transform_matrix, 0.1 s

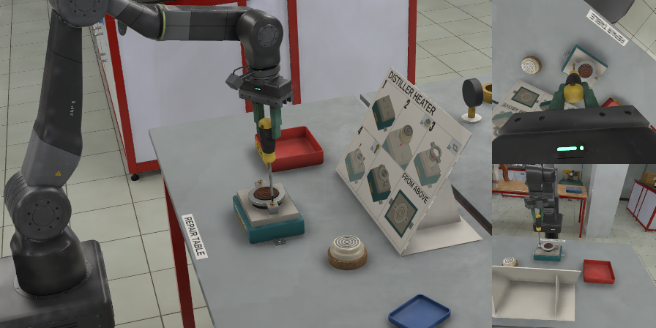R 565 26 258, 2 0 -100, -58 81 -1, 31. Base. Camera 162 -1527 1007, 19 87 -46, 96 -25 -7
matrix: -0.814 -0.581 0.016 0.565 -0.581 0.814 0.004 0.026 -0.015 -0.006 -1.000 0.258; gripper: 0.031
base: 0.000 0.000 0.000

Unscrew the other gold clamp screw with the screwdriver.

matrix: -0.992 -0.122 0.023 0.566 -0.122 0.992 0.005 0.024 -0.023 0.002 -1.000 0.258; gripper: 0.000
